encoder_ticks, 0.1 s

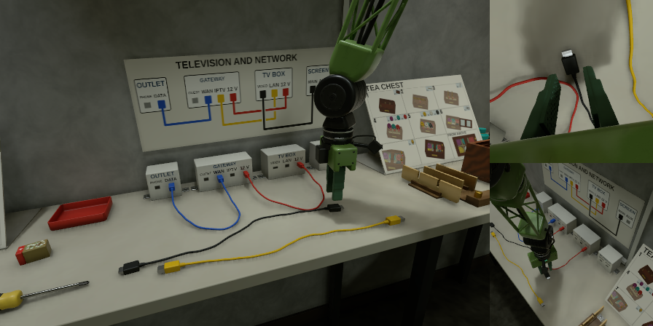R joints 4 37 122 0 20 140, 719 -41 40, 0 0 -100, -59 81 0, 32. Torso joints 597. Base. Camera 549 554 361, 55 -76 -35, -82 -57 -6
2088,2473,3440,2045,2276,3646,32,597,0,0,2048

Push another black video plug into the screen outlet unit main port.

2088,2483,3440,2045,2266,3646,32,596,0,0,2048
